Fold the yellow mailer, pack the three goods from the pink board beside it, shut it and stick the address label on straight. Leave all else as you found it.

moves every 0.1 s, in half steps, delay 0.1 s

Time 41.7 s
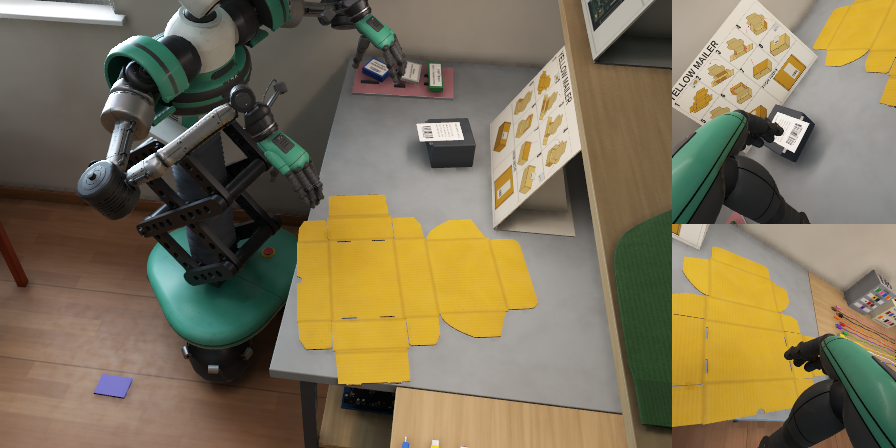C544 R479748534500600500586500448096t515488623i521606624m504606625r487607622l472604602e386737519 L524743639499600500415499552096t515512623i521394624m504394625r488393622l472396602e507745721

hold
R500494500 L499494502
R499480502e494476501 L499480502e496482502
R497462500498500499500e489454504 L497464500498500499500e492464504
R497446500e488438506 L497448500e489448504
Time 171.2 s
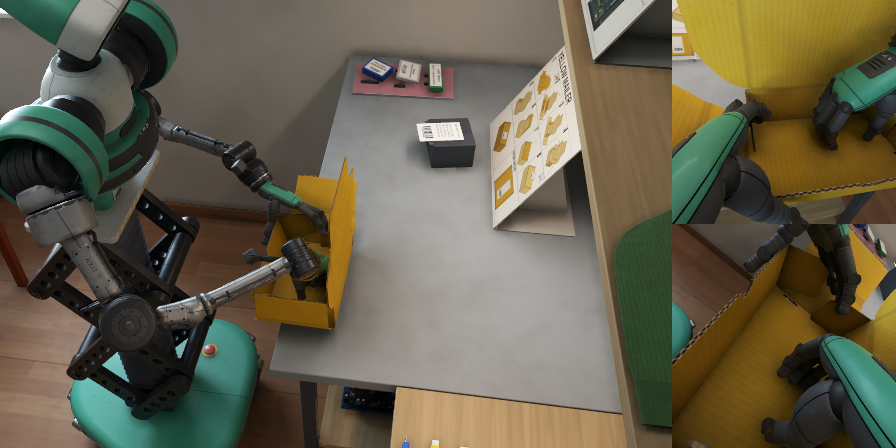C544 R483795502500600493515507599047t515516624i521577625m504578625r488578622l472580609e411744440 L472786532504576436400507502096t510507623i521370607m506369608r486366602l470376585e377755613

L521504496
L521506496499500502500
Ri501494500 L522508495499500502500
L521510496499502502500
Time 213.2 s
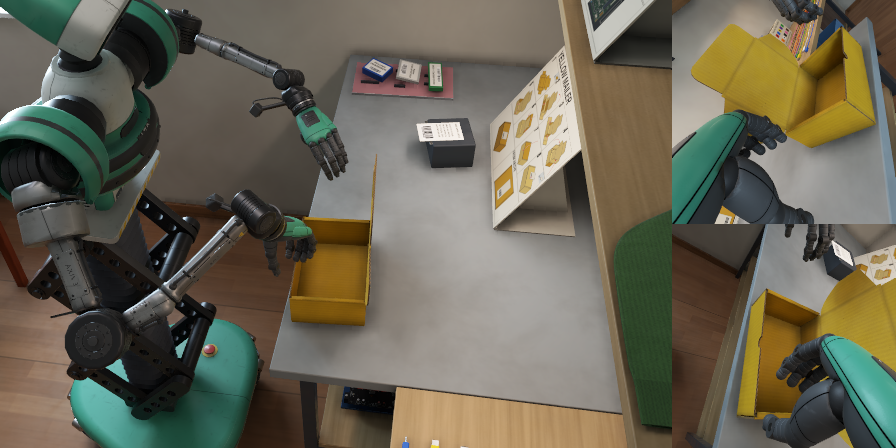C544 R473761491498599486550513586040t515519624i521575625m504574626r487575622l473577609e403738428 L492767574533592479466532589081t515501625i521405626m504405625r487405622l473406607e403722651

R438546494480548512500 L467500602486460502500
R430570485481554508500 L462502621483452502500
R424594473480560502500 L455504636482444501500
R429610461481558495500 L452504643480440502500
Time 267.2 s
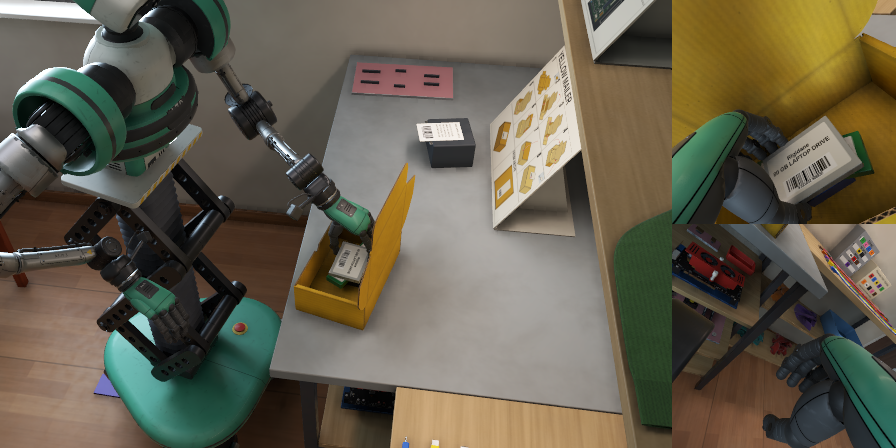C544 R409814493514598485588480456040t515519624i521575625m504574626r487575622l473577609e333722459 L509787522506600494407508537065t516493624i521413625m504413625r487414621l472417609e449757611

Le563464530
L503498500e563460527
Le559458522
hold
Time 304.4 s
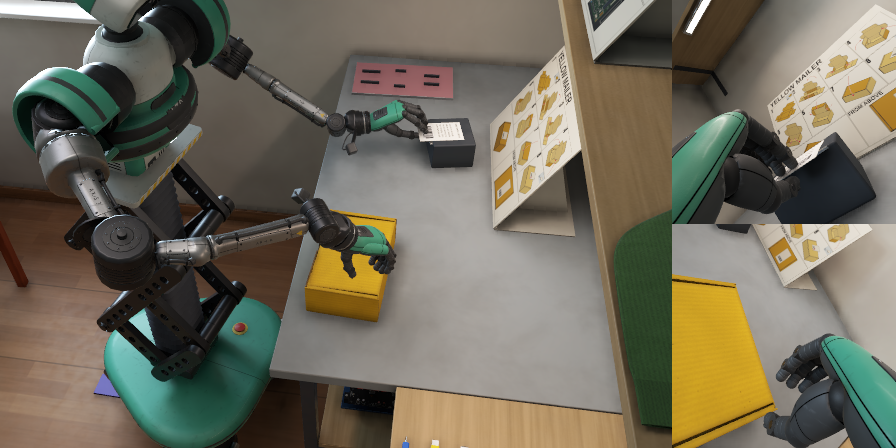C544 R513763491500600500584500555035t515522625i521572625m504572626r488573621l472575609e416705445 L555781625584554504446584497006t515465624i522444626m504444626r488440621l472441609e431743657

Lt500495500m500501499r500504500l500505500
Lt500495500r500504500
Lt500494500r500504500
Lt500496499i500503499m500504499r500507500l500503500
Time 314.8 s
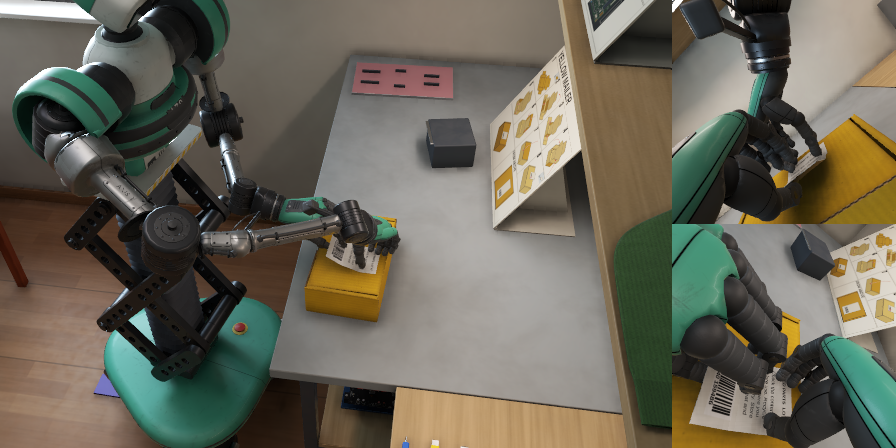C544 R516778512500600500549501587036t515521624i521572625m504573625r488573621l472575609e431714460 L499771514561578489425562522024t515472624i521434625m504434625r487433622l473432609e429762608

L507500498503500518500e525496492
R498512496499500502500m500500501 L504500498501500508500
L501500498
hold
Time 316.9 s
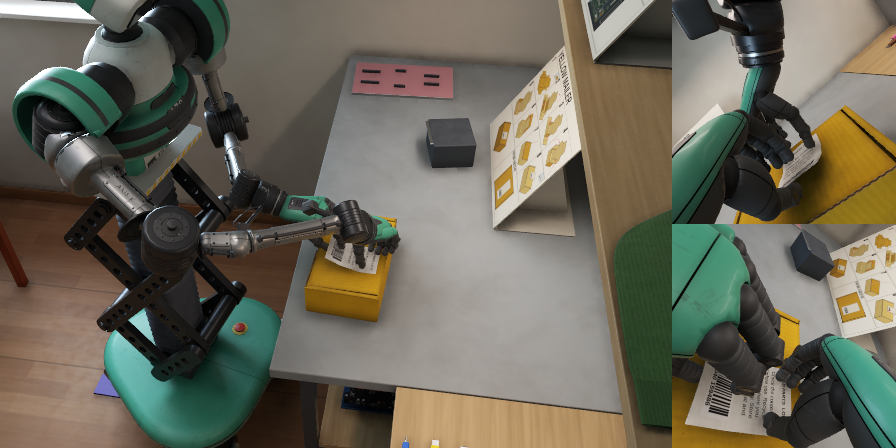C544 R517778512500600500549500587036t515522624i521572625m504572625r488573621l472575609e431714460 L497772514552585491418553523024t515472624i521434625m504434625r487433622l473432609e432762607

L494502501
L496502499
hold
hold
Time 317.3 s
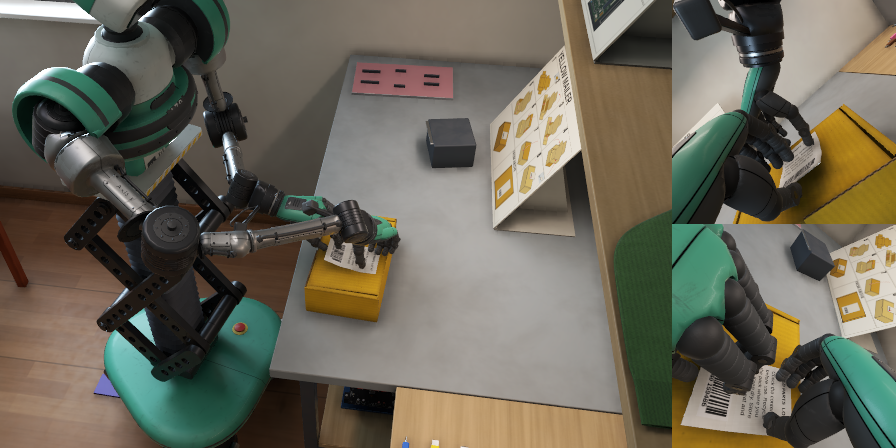C544 R517778512500600500549500587036t515522624i521572625m504573625r488573621l472575609e431714460 L496772514552585491418553523024t515472624i521434625m504434625r487433622l473432609e432762607

hold
L499500502
Rt499499500 L494500501
L492500501
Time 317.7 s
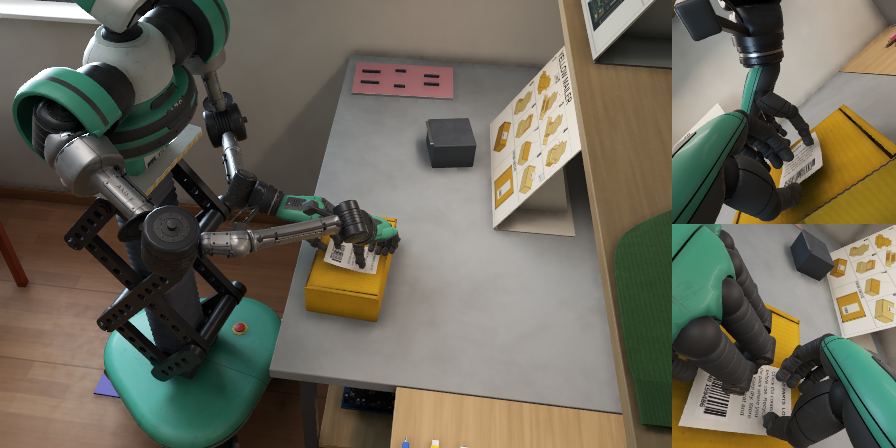C544 R517778512500600500549500587036t515522624i521572625m504573625r488573621l472575609e431714460 L496772515552585491418553523024t515472624i521434625m504434625r487433622l473432609e431762607

L492500501
L490500502
L490500502
L492498501
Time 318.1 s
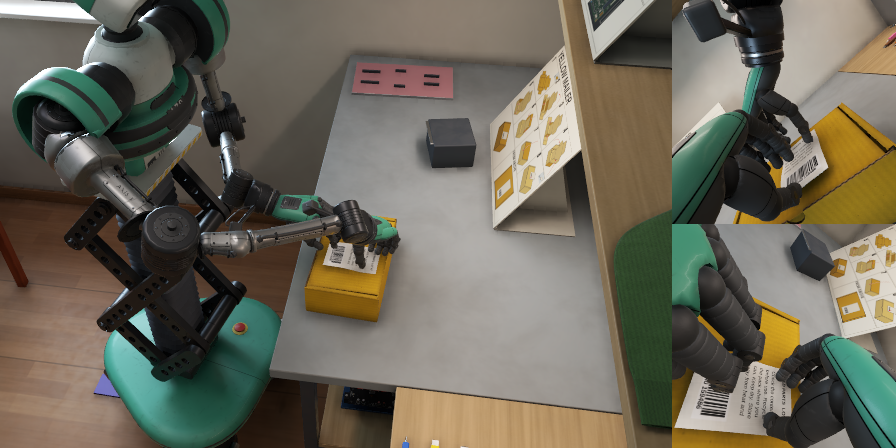C544 R517778512500600500549500587036t515521624i521572625m504572625r488573621l472575609e431714460 L493772515552585491418553523024t515472624i521434625m504434625r487433622l473432609e430762608

L492500501
L492500501
hold
hold
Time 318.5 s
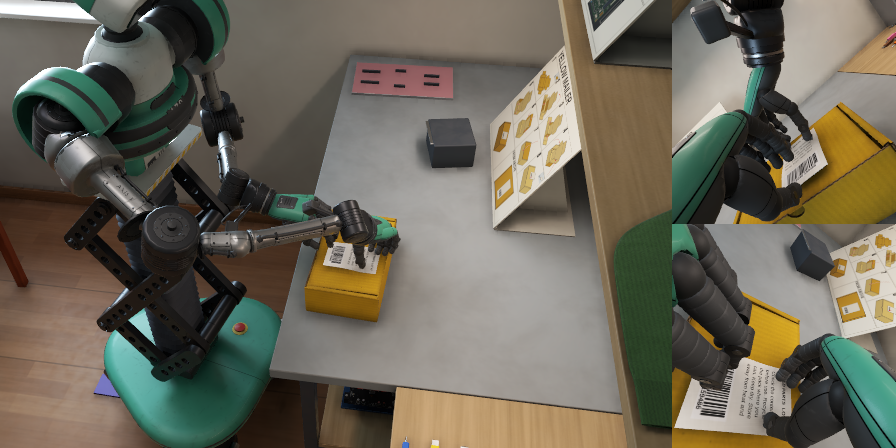C544 R517778512500600500549500587036t515522624i521572625m504572625r488573621l472575609e431714460 L492772516552585491418553523024t515472624i521434625m504434625r487433622l473432609e429762609

hold
L470510499494496488500
L439520500489494476500e474502520
Rt499499500 L431536503486494466500e476502524
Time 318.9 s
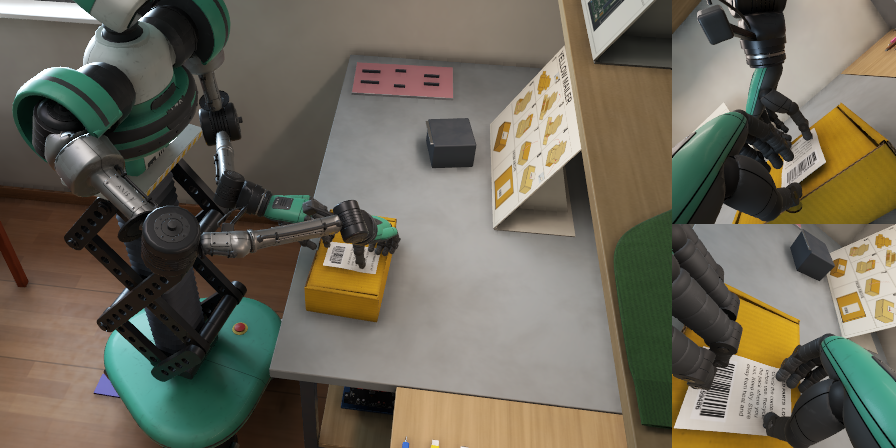C544 R517778513500600500549500587036t515521624i521572625m504572625r488573621l472575609e431714460 L488773516556582489421557521024t515472624i521434625m504434625r487433622l473432609e428762609

L448548504488496464500e488500518
L469558503491500470500e498500509
L486560502494500475500
L506548499497500485500
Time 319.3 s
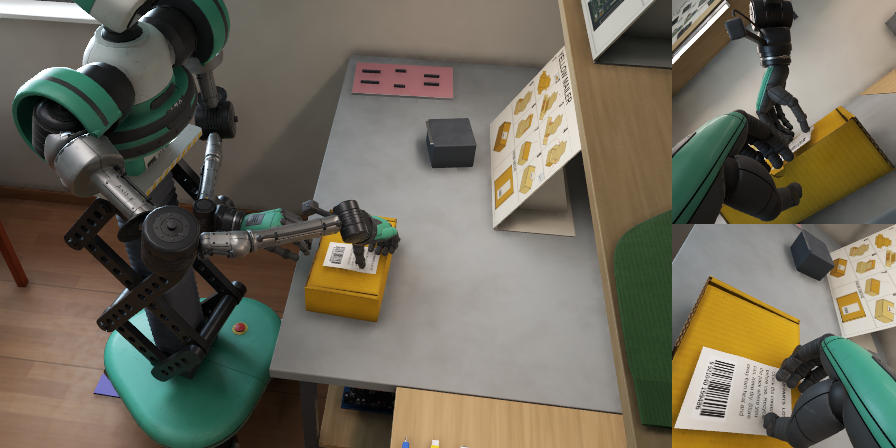C544 R517778512500600500549500587036t515521624i521572625m504572625r488573621l472575609e431714460 L479782516574566485435575513024t515472624i521434625m504434625r487433622l473432609e425762613

L517534495498500493500
L517516495
hold
hold
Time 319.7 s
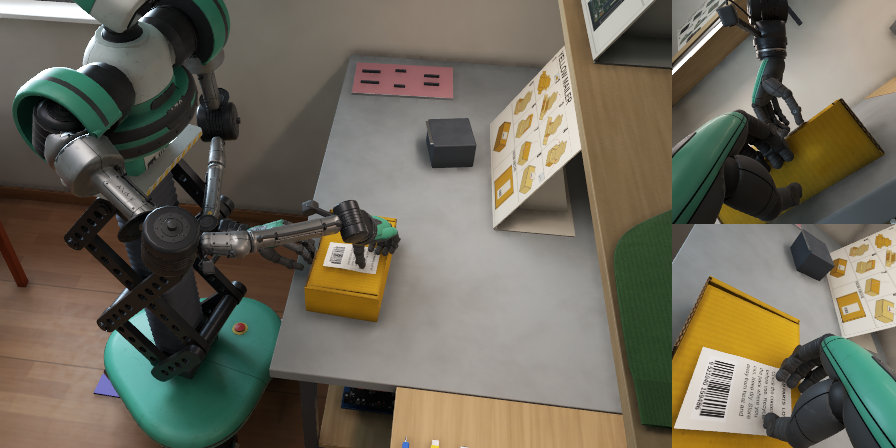C544 R517778512500600500549500587036t515521624i521572625m504572625r488573621l472575609e431714460 L481787516577561484440579512024t515472624i521434625m504434625r487433622l473432609e426762612

hold
R493512497t500499500
R481512498
R472512500
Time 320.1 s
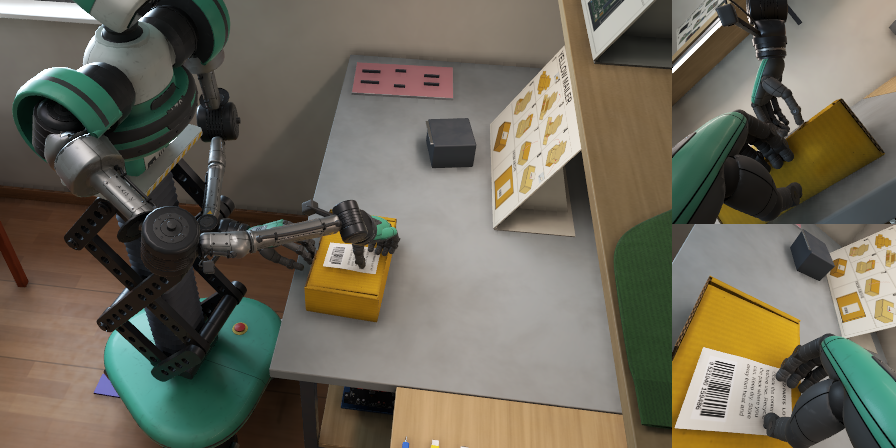C544 R516778512500600500549500587037t515521624i521572625m504573625r488573621l472575609e430714460 L481787516577562484439579512024t515472624i521434625m504434625r487433622l473432609e426762612

R466510504
R466510504t500501500
R468510505
R469510506
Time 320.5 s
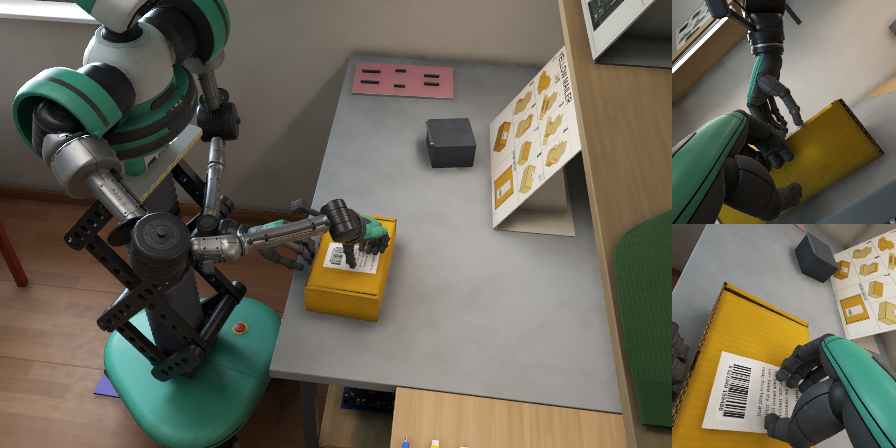C544 R511778513501600499549500587036t514521624i521572625m504573625r488573621l472575609e427714456 L481787516577562484439579512024t515472624i521434625m504434625r487433622l473432609e426762612

R469510506t502500500
R468510505
R466510504t502500500 L500500500
R466510504t501500500
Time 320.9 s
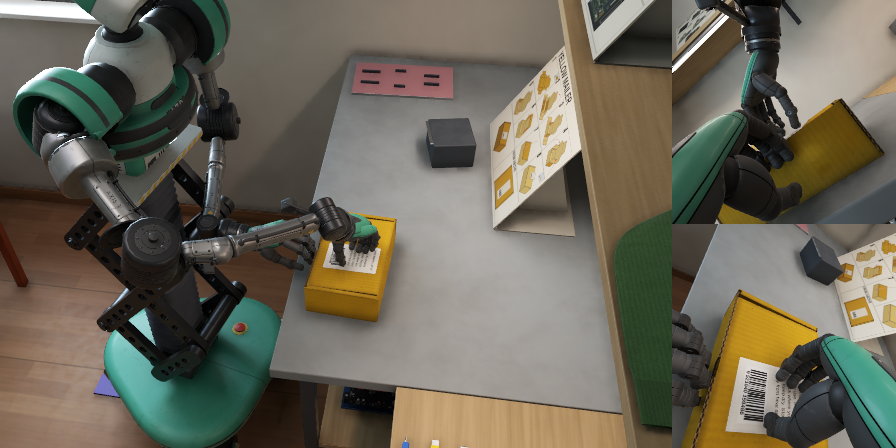C544 R505778514500600499550500587036t515522624i521572625m504572625r488573621l472575609e424714453 L481787516577562484439579512024t515472624i521434625m504434625r487433622l473432609e426762612

R468508505
R468508505t499500500
R469508506
R473508504
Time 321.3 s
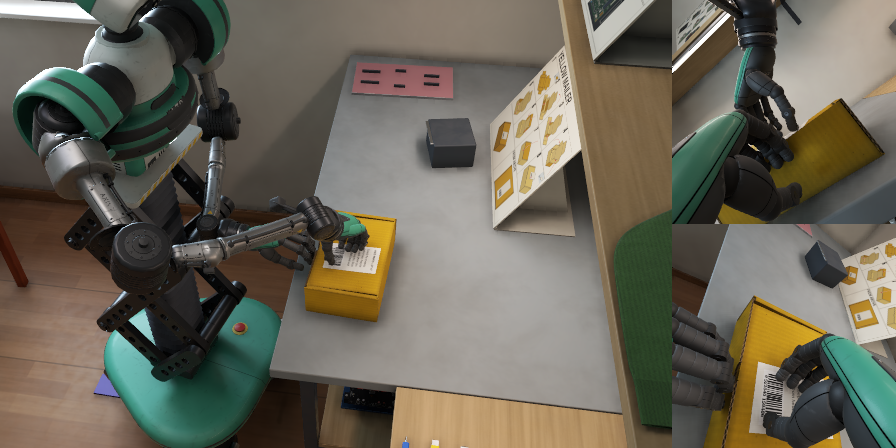C544 R500778515500600499549500587036t515522624i521572625m504572625r488573621l472575609e420714450 L481787516577562484439579512024t515472624i521434625m504434625r487433622l473432609e426762612

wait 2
Rm501501500
hold
R496508499
R486508502
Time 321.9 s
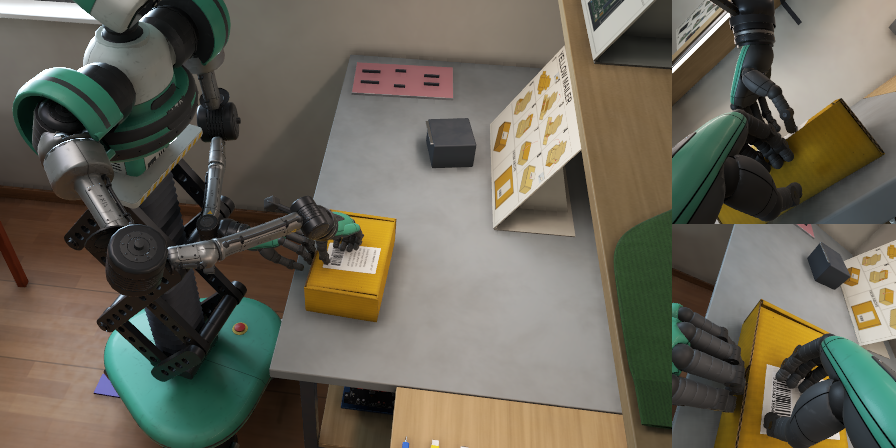C544 R497778516500600500549500587036t515522624i521572625m504572625r488573621l472575609e418714449 L481787516577562484439579512024t515472624i521434625m504434625r487433622l473432609e426762612

R476508504m500502501
R471508505
R471508505
R489508504503500500500
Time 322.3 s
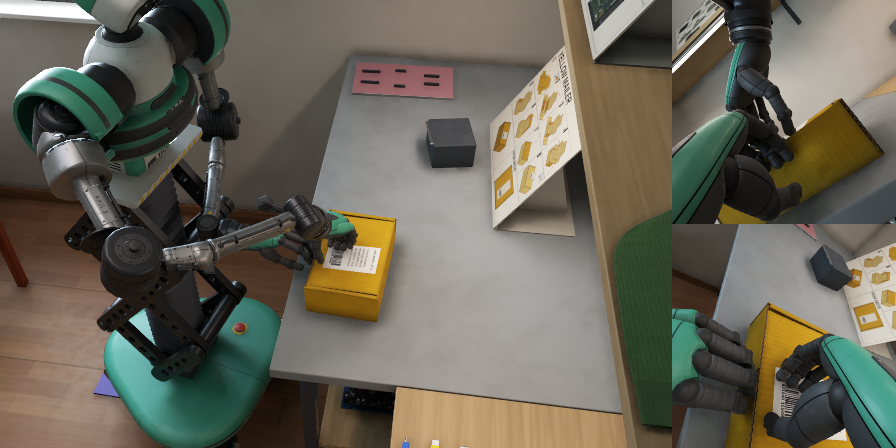C544 R494778517500600500550500587036t515522624i521572625m504573625r488573621l472575609e416714448 L481787516577562484439579512024t515472624i521434625m504434625r487433622l473432609e426762612

R509508505507500498500
R523506500507500498500
R531508497m500501501
R533508494m500500501
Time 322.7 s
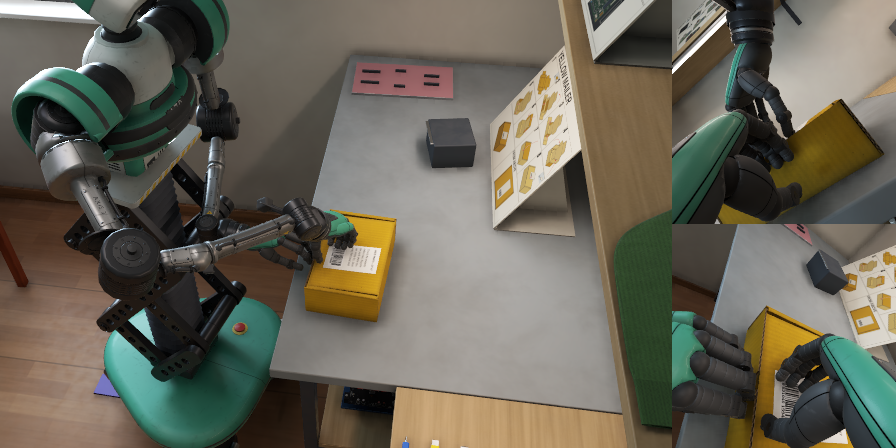C544 R495778517502600503550496587039t517519624i521572625m504574626r488573621l472575609e416715448 L481787516577562484440579512024t515472624i521434625m504434625r487433622l473432609e426762612

R533506494t496503500
R532506492t498504500i500499500m500499500
R532506492t498509499i500496500m500497499
R532506492t499510498i500496499
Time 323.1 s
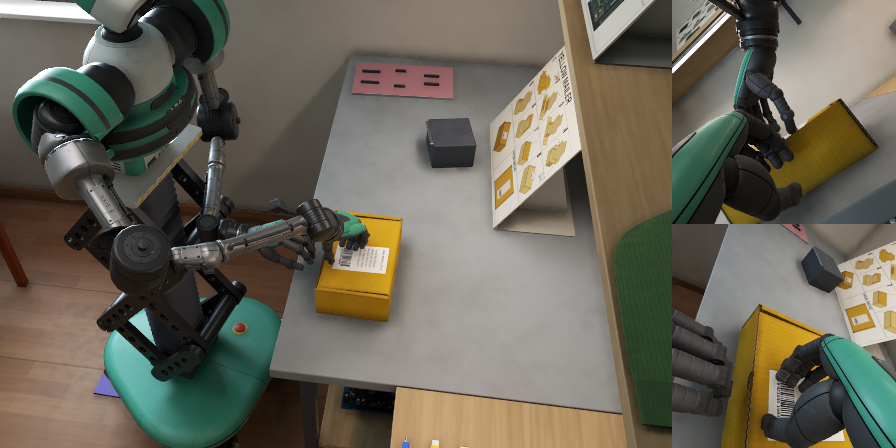C544 R502778516502600503549496587038t517520625i521572625m505573626r488573621l472575609e419716451 L481787516577562484439579512024t515472624i521434625m504434625r487433622l473432609e426762612

R532506492
R532504492t498503500i500501500
R531504494t498500500m499501500
R532504492t497499501i500502501
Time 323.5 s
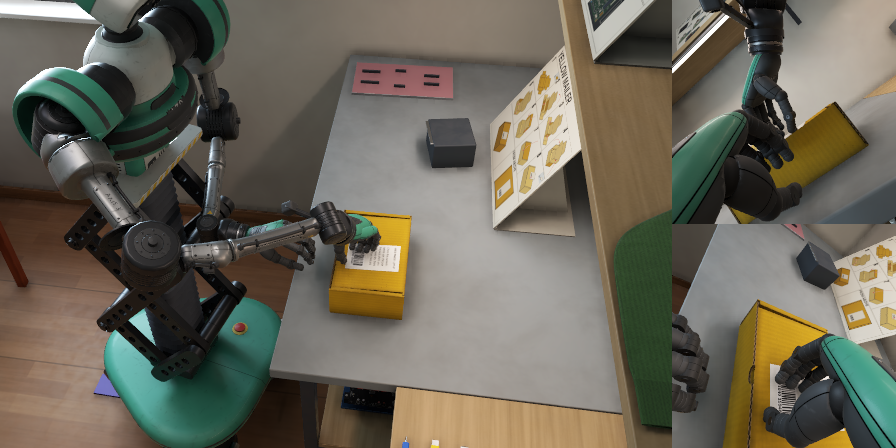C544 R507778515501600503549496587029t518526624i521569625m505570625r488573621l472575609e423716454 L481787516577562484439579512024t515472624i521434625m504434625r487433622l473432609e426762612

R532506492t497498500i500502500
R532506492t497498500
R532506492t497495501i500502500m500501501
R532506492t496495501
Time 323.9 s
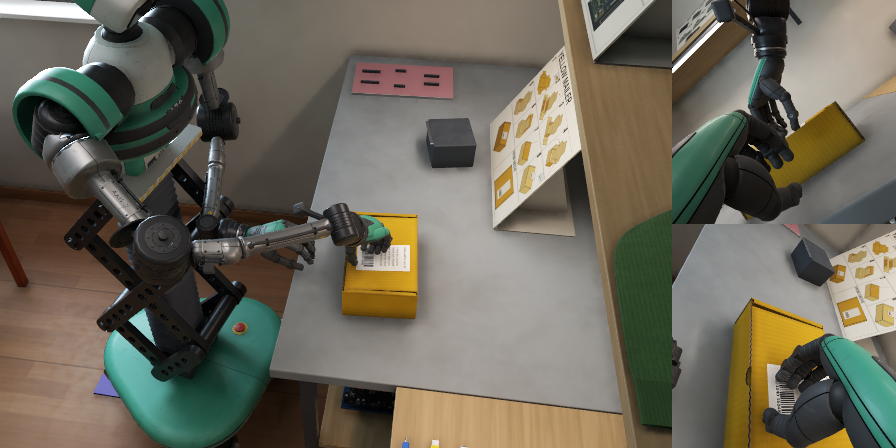C544 R513778514501600503549497587032t518524624i521571625m504571625r488573621l472575609e427717457 L481787516577562484439579512024t515472624i521434625m504434625r487433622l473432609e426762612

R532506492t496495501
R532508492t495496500
R530508491t495497500m501501500
R521508493
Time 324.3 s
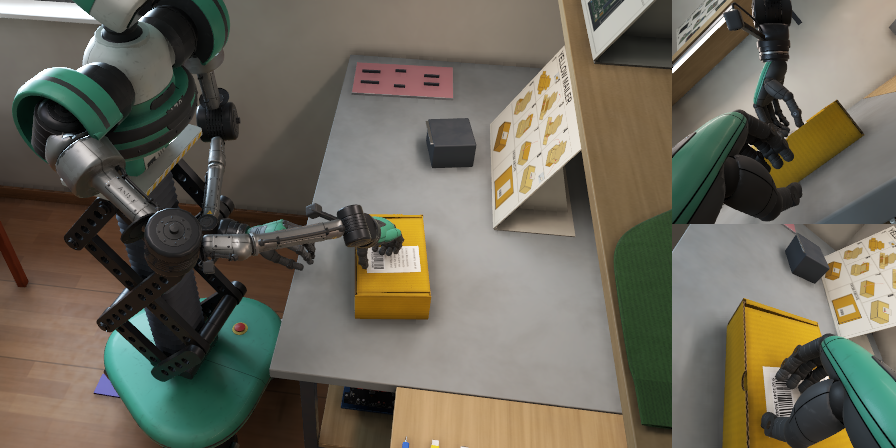C544 R519778513501600503549497587037t517520624i521572625m504572625r488573621l472575609e431717462 L481787516577562484439579512024t515472624i521434625m504434625r487433622l473432609e426762612

Rt494499500
Rt494500500
Rt494501500m500501500
hold
R503498497t494502500
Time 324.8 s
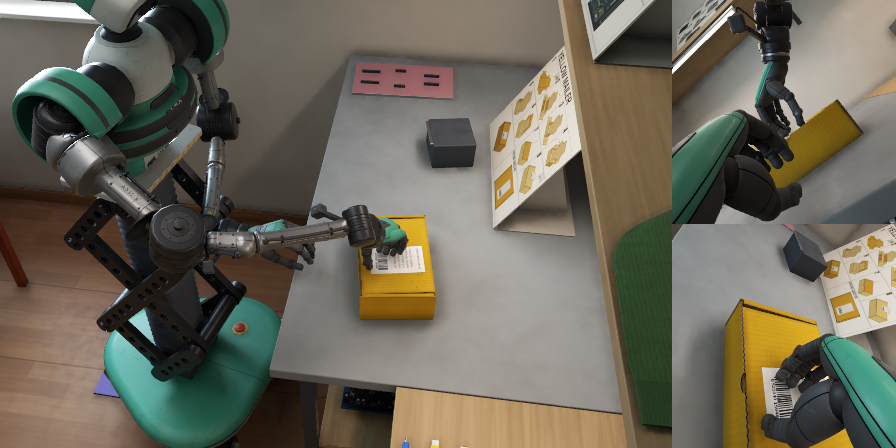C544 R521778513501600503550497587038t516519625i521572625m505573625r488573621l472575609e433717464 L481787516577562484439579512024t515472624i521434625m504434625r487433622l473432609e426762612

R503482497t493502500
R509470495500508500500t495502500
R517466488495520503500t502501500
R531472481491540508500t504500500
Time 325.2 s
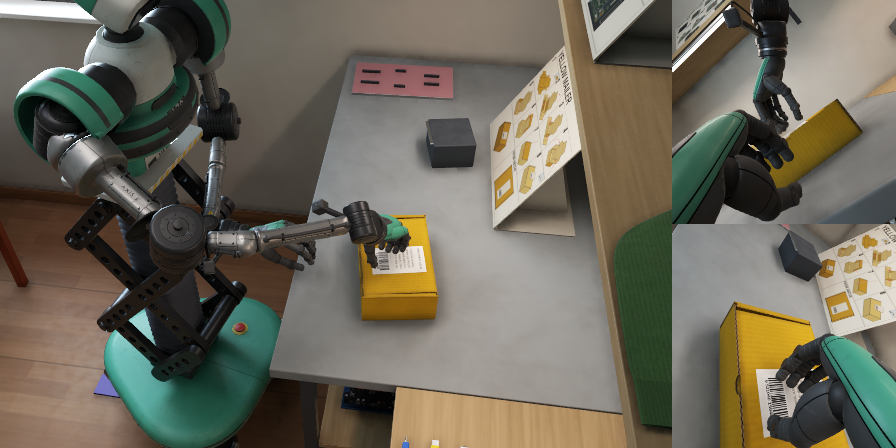C544 R522775511501600502553497585036t510521625i521572625m505573625r488573621l472575609e433715463 L482788516577562484439579512024t515472624i521434625m504434625r487433622l473432609e426762612

R546476475487560513500t505500500
R553484476487572513500e532458521
R553490486490574510500t501500500
R544500499495574506500
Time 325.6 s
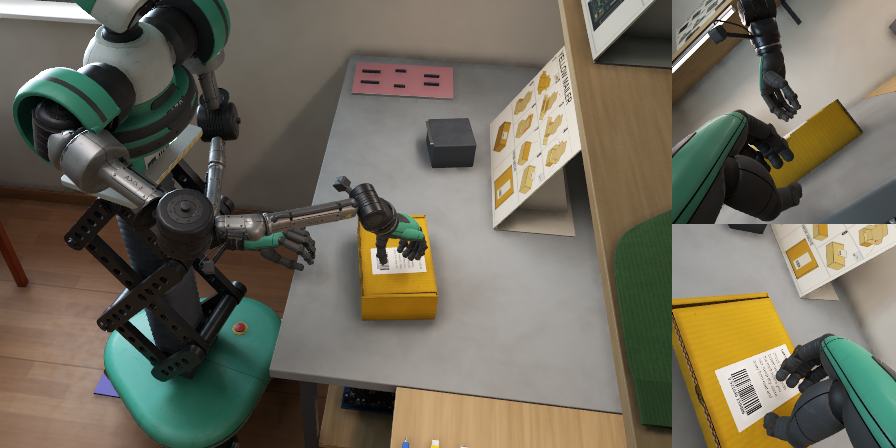C544 R531771507492600496582509556036t515521625i521572625m505573625r488573621l472575609e437709465 L481787516577562484439579512024t515472624i521434625m504434625r487433622l473432609e426762612

R534512512497576503500
R526522513499566502500
R515526510500542500500
R506528505500520500500
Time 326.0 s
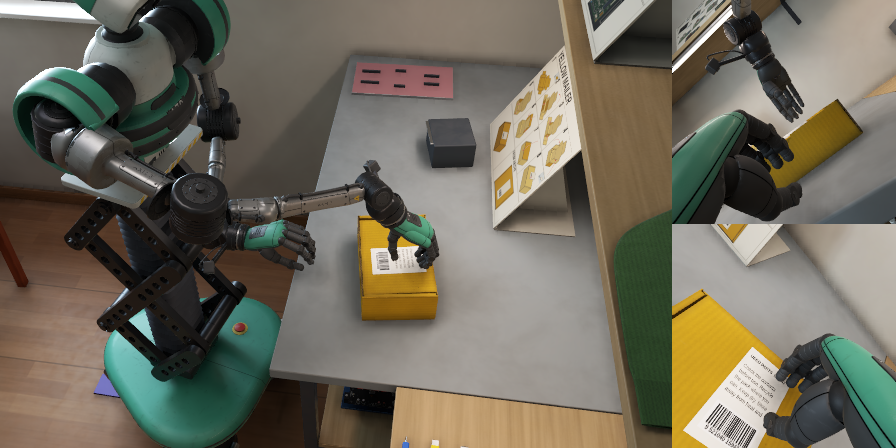C544 R537773508488599499599512512036t515521625i521572625m505573625r488573621l472575609e442706472 L481787516577562484439579512024t515472624i521434625m504434625r487433622l473432609e426762612

R502526501
R500518500498502499500
R498508499
hold
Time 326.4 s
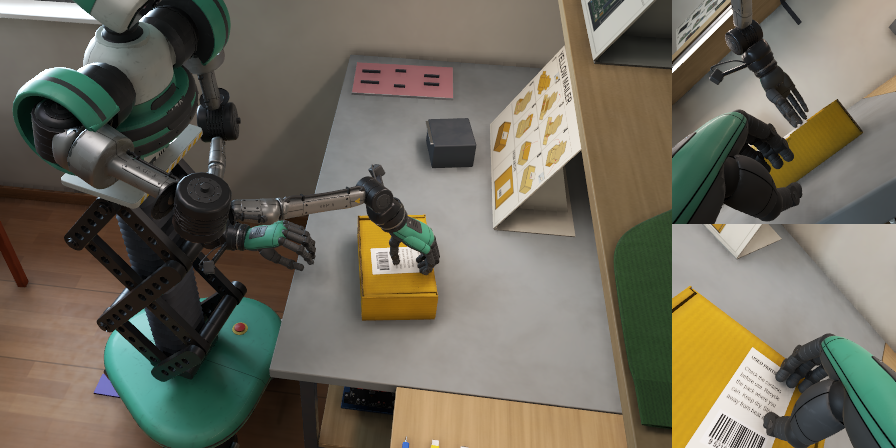C544 R538777509489599500599511507035t515521625i521571625m505573625r488573621l472575609e443708474 L481787516577562484439579512024t515472624i521434625m504434625r487433622l473432609e426762612

Rm499500501
hold
R496506499
R486506499i499502501
R474506497
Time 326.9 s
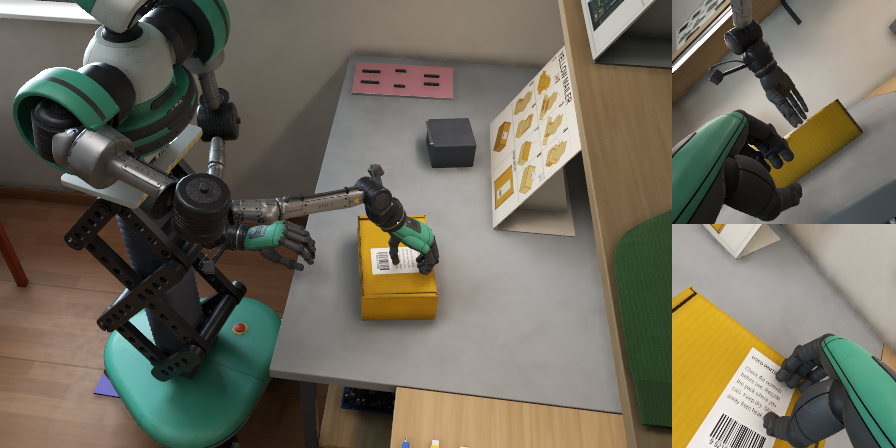C544 R538777509489599499599511507036t515521625i521572625m504572625r488573621l472575609e442708474 L481787516577562484439579512024t515472624i521434625m504434625r487433622l473432609e426762612

R464506497
R463508496500498503500
R463506498i500498500
R463506498i501497500
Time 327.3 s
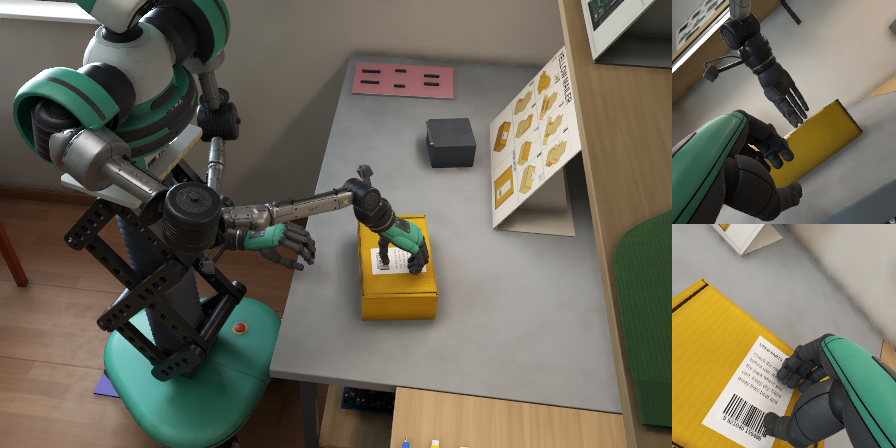C544 R532777508490599500599510507037t515521625i520575626m504573626r488573621l472575609e439708468 L481787516577562484439579512024t515472624i521434625m504434625r487433622l473432609e426762612

R463506498
R463506498i501496499m500500499
R463506498i500495499
R463504498
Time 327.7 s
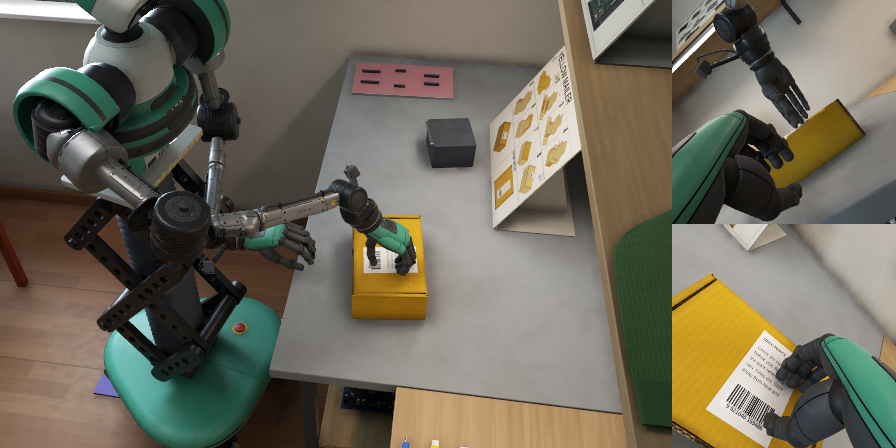C544 R525777508490599500599510507036t515521625i521573626m504573625r488573621l472575609e435708462 L481787516577562484439579512024t515472624i521434625m504434625r487433622l473432609e426762612

R466502498
R466502498
R466504498499498502500
R467504499
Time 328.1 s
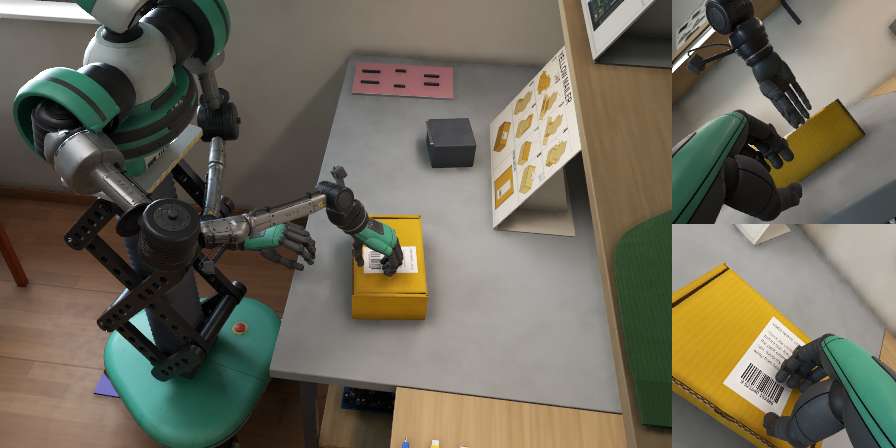C544 R518777508489599500599511507035t515521625i521570625m504573625r488573621l472575609e431708458 L481787516577562484439579512024t515472624i521434625m504434625r487433622l473432609e426762612

R477502500i500501500
hold
Ri500501500
R500502500i500501500
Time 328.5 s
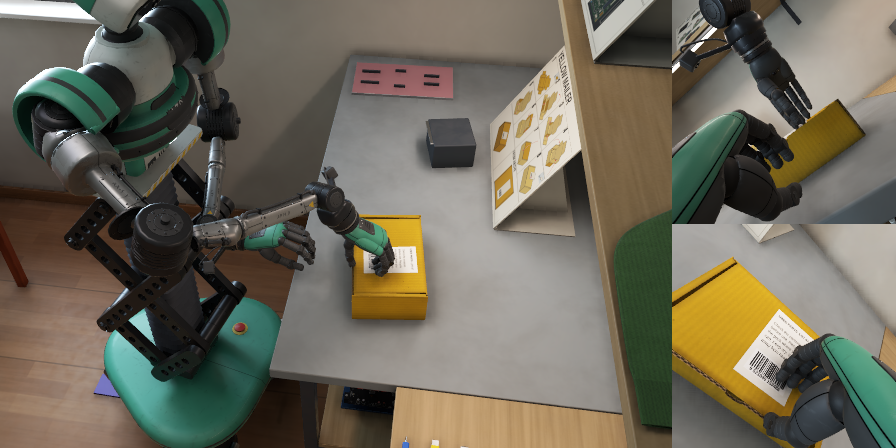C544 R515777508489599499599511508035t515521625i521571625m504573625r488573621l472575609e429708455 L481787516577562484439579512024t515472624i521434625m504434625r487433622l473432609e426762612

hold
R500486500t500494500i500507500m500505500r500505500l500505500 L497486500t500506500i500494500m500494500r500494500l500493500
R503458500t500489500i500515500m500511500r500510500l500511500 L493462499t500512500i500488500m500488500r500490500l500488500
R501436493t500489500m500511500r500511500l501509500 L492444507t500516500i500484500m500486500r500486500l500485500
R489430481i500507500r500507500 L493438518t500513500i500488500m500488500r500488500l501491500
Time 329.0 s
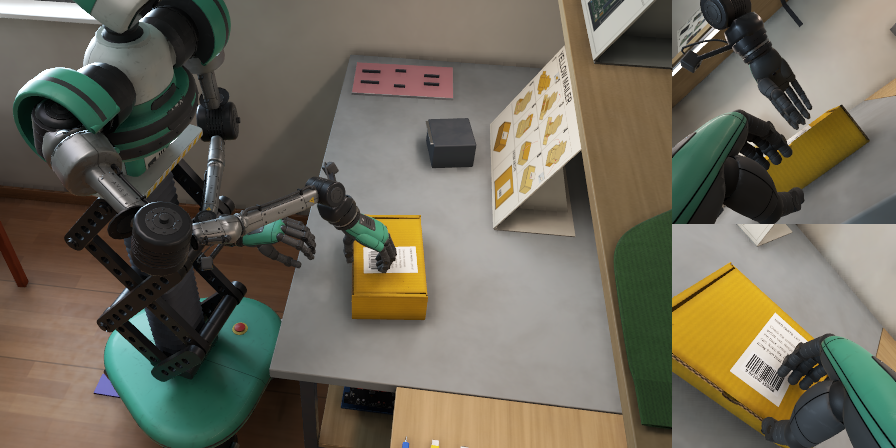C544 R515772508489599499599511508052t515514625i521582625m504580625r488580621l472583609e429707455 L481783516577562484439578512040t515480624i521425625m504425625r487426622l472422610e426762612

R473434457i500501500l500502500e466464460 L498440537501500498500r500491500l500495500
R455436431i500499500e440464444 L502442558m500496500l500497500
R435442402502500501500e413466433 L502446584
R418444378e386468429 L503446605
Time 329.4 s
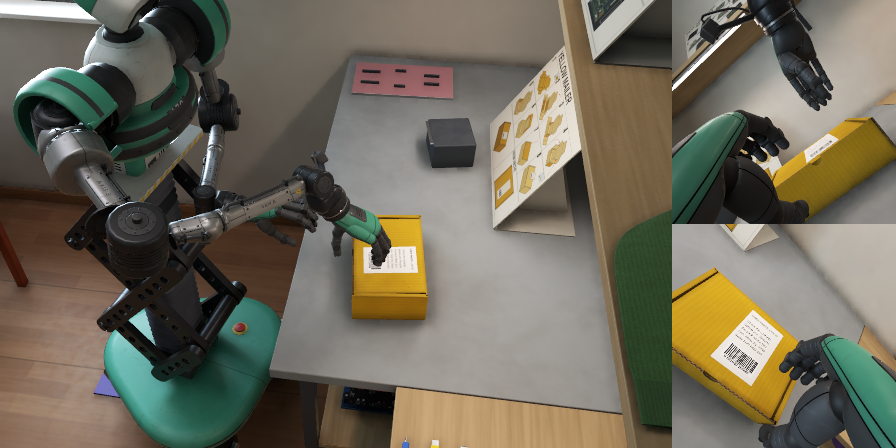C544 R509759497489599499599511508060t515509625i521585625m504585625r488585621l473586609e422700447 L481771525577562484439578513059t515490624i521416625m504416625r487415622l473414610e426762620

R427458393 L504452626
R458478441 L506452646e518430643
L506462623
L507480567
